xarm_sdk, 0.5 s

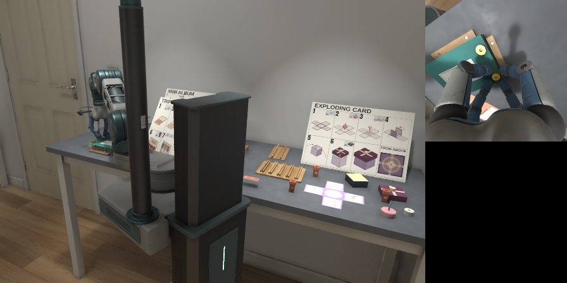R 722 -117 53, 0 0 -100, 63 -78 0, 29, tips 0 -24 158, 24 0 157, 0 24 157, -24 0 157. Base. Camera -690 555 557, 65 -68 -33, -72 -70 3
arm.set_servo_cartesian([721.5, -117.3, 52.9, 180.0, 0.2, 38.7])
arm.set_gripper_position(156)
arm.move_thumb(0.0, -24.3, 157.6)
arm.move_index(24.1, 0.0, 157.4)
arm.move_middle(0.0, 24.1, 157.3)
arm.move_ring(-23.9, 0.0, 157.4)
base.move(0.0, 0.0, 0.0)

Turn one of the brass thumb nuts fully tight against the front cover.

arm.set_servo_cartesian([721.1, -117.4, 51.8, 179.9, 0.2, 38.7])
arm.set_gripper_position(100)
arm.move_thumb(0.0, -19.3, 157.6)
arm.move_index(19.1, 0.0, 157.4)
arm.move_middle(0.0, 19.1, 157.3)
arm.move_ring(-18.9, 0.0, 157.4)
